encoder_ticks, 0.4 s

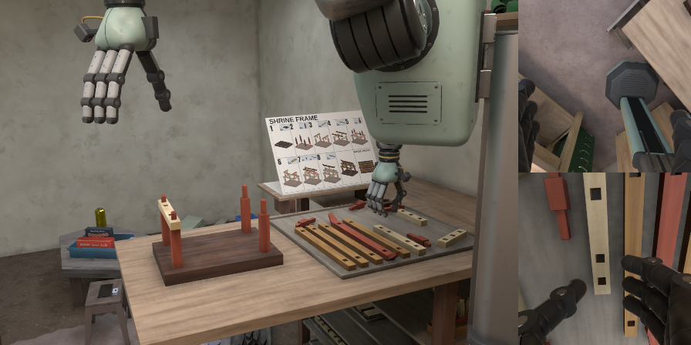R joints 82 107 -125 124 -51 -21 48, 207 -488 99, 0 0 -100, 63 77 0, 34, tips 0 -27 145, 23 25 147, 0 25 147, -23 25 147. L joints -15 138 28 121 -67 41 -122, 436 309 484, -1 0 -100, 0 -100 0, 126, tips 0 76 145, 23 -74 147, 0 -74 147, -23 -74 147. Torso joints 927. Base. Camera -74 887 559, 44 -86 -24, -89 -45 -3
2985,3267,622,3461,1464,1813,2599,34,0,-27,145,23,25,147,0,25,147,-23,25,147,1877,3613,2370,3427,1289,2511,666,126,0,76,145,23,-74,147,0,-74,147,-23,-74,147,927,0,0,2048

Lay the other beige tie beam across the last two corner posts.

2987,3252,620,3443,1465,1825,2600,34,0,-27,145,23,24,147,0,24,147,-23,25,147,1856,3630,2379,3411,1297,2514,671,126,0,76,145,23,-74,147,0,-74,147,-23,-74,147,927,-28,25,2037
